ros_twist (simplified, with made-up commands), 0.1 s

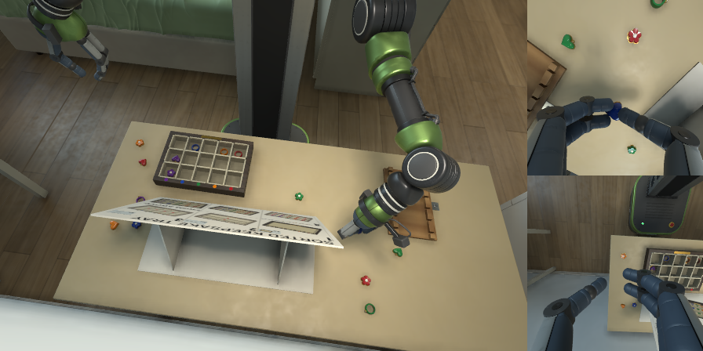R 322 -379 254, 0 0 -100, -13 99 0, 22, tips 0 -20 146, 12 19 146, -12 19 146. L 554 274 75, 1 1 -100, 55 -84 0, 7, tips 0 12 129, 12 -11 131, -12 -12 131. Base. Camera 797 56 730, -48 -3 -88, -11 99 3

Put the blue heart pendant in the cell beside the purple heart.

right_twist: {linear: {x: 0.000, y: 0.000, z: 0.000}, angular: {x: 0.00, y: 0.00, z: 0.00}}
right_gripper: {position: 0.022}
right_thumb: {thumb_x: 0.000, thumb_y: 0.000, thumb_z: 0.000}
right_index: {index_x: 0.000, index_y: 0.000, index_z: 0.000}
right_middle: {middle_x: 0.000, middle_y: 0.000, middle_z: 0.000}
left_twist: {linear: {x: -0.082, y: -0.036, z: -0.001}, angular: {x: 0.01, y: 0.00, z: -1.66}}
left_gripper: {position: 0.000}
left_thumb: {thumb_x: 0.000, thumb_y: 0.000, thumb_z: 0.000}
left_index: {index_x: 0.000, index_y: 0.000, index_z: 0.000}
left_middle: {middle_x: 0.000, middle_y: 0.000, middle_z: 0.000}
cmd_vel: {linear: {x: 0.000, y: 0.000}, angular: {z: 0.00}}
